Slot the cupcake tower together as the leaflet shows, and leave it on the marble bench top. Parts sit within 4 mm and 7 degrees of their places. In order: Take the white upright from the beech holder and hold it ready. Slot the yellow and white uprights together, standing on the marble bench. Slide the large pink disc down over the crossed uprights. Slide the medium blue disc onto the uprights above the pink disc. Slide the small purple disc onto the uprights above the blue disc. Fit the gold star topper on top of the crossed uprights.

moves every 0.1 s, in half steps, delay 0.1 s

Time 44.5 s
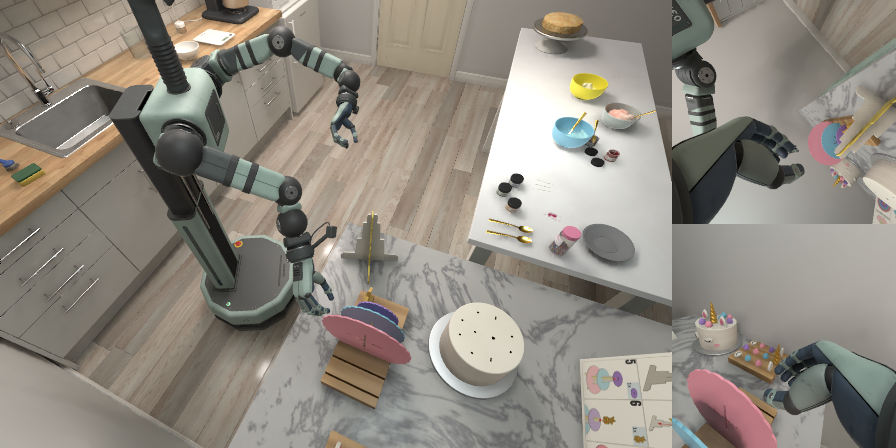C552 R490680333557577473465493407022t512522604i517556606m503556605r490557602e420606380 L507667461548539421588481544019t513477605i518445605m504445605r489444602e452623537

hold
hold
hold
hold
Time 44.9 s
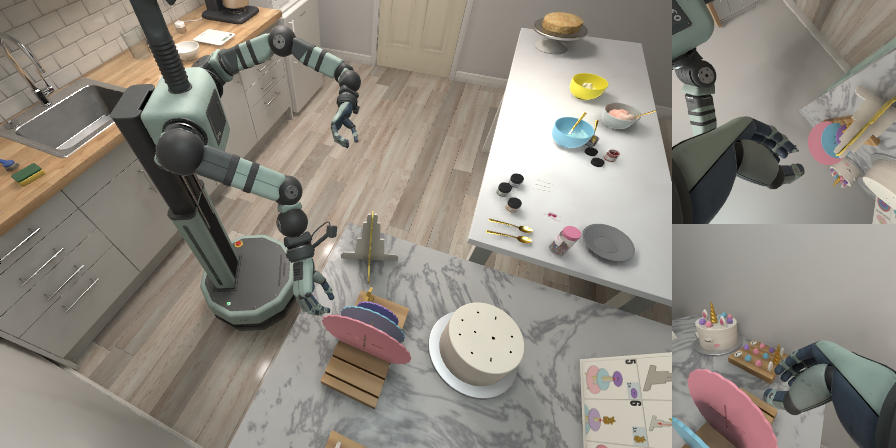C552 R490680333557577473465494407022t512522604i517556606m503556605r490557602e420606380 L507667461548539421588481544019t513477605i518445605m504445605r489444602e452623537

hold
E497500
E481500
E453500
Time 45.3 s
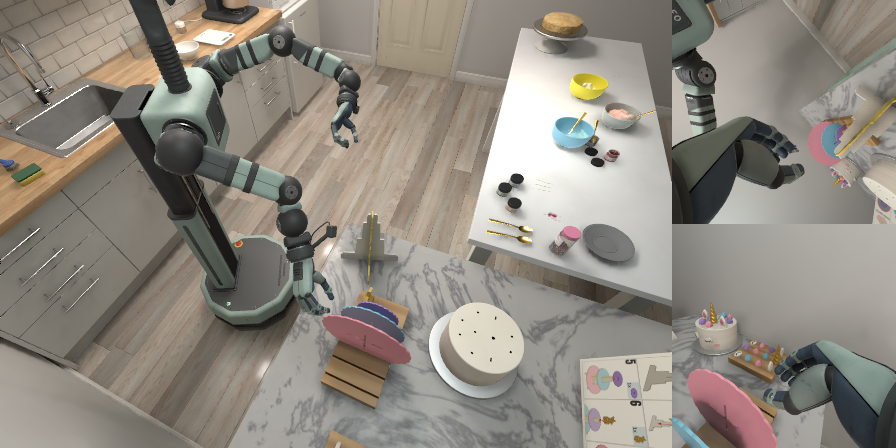C552 R490680333557577473465494407022t512522604i517556606m503556605r490557602e420606380 L507667461548539421588481544019t513477605i518445605m504445605r489444602e452623537

E419500
E388500
E366500
E355500
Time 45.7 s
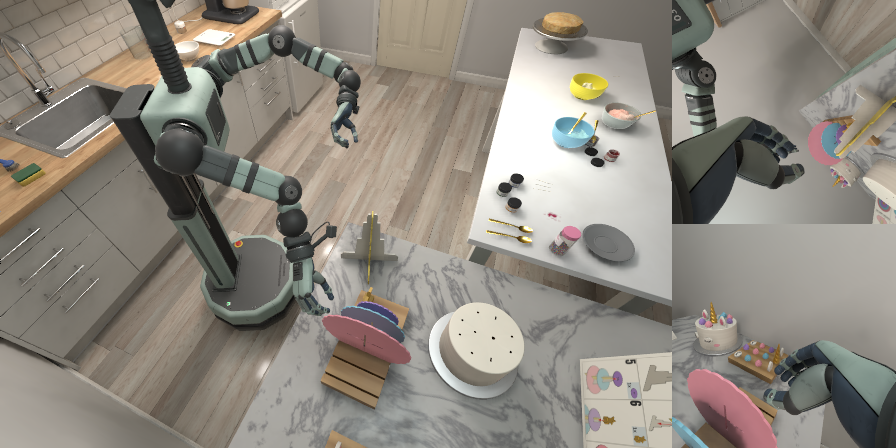C552 R490680333557577473465494407022t512522604i517556606m503556605r490557602e420606380 L507667461548539421588481544019t513477605i518445605m504445605r489444602e452623537

E359500
E375500
E404500
E440500
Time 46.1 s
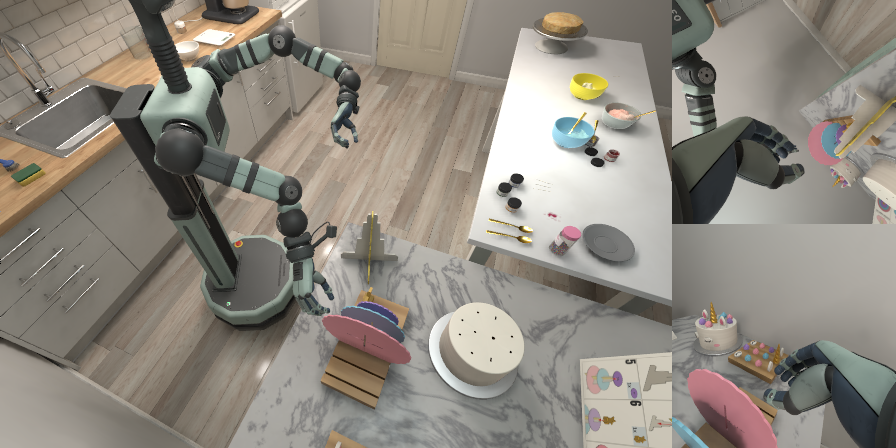C552 R490680333557577473465494407022t512522604i517556606m503556605r490557602e420606380 L507667461548539421588481544019t513477605i518445605m504445605r489444602e452623537

hold
hold
hold
hold
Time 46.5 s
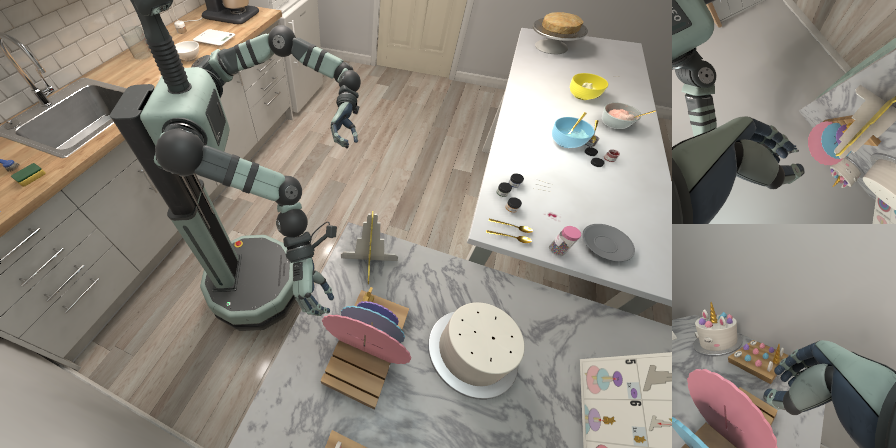C552 R490680333557577473465494407022t512522604i517556606m503556605r490557602e420606380 L507667461548539421588481544019t513477605i518445605m504445605r489444602e452623537

hold
hold
R500554500500498497500
R504600499
R503580497
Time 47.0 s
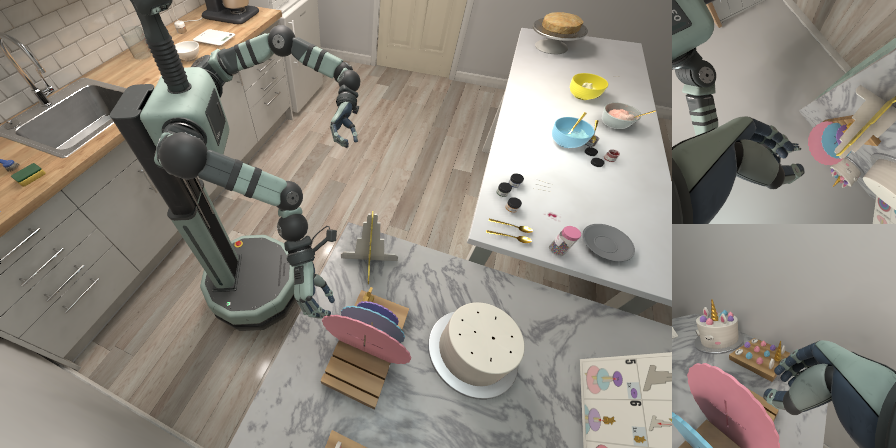C552 R490688333558577474466494406022t512522604i517556606m503556605r490557602e421608379 L507667461548539421588481544019t513477605i518445605m504445605r489444602e452623537

R502528499
hold
hold
R495494504500498500500
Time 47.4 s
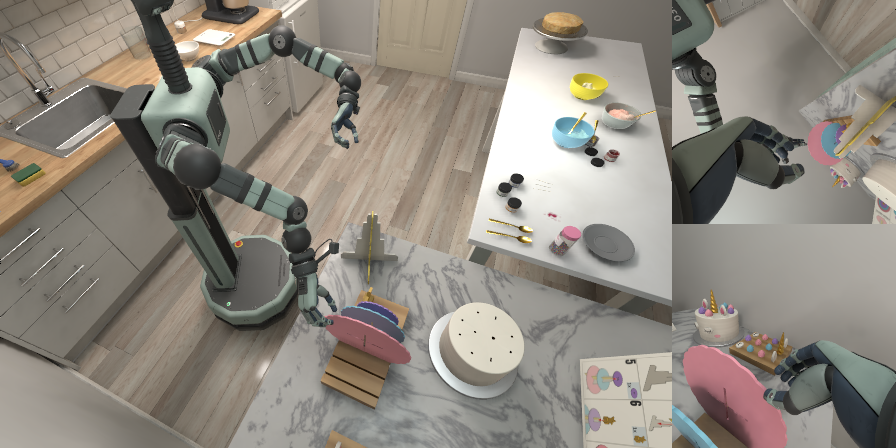C552 R491695333558577474466494406022t512522604i517556606m503556605r490557602e425614378 L507667461548539421588481544019t513477605i518445605m504445605r489444602e452623537

hold
R501510504
R506526511
R518540509499500498500
